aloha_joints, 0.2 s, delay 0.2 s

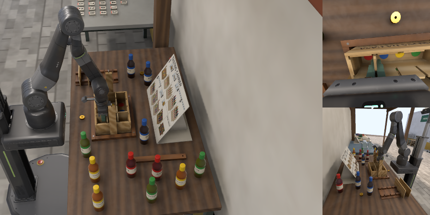R joints -11 38 120 0 22 11, 379 -6 57, 0 0 -100, -1 100 0, 5. Torso joints 484. Base. Camera 438 -1366 1500, 13 69 -71, 99 -14 4
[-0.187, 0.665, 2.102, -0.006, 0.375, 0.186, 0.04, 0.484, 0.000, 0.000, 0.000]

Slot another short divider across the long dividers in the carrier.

[-0.188, 0.666, 2.102, -0.005, 0.375, 0.185, 0.40, 0.484, 0.000, 0.000, 0.000]
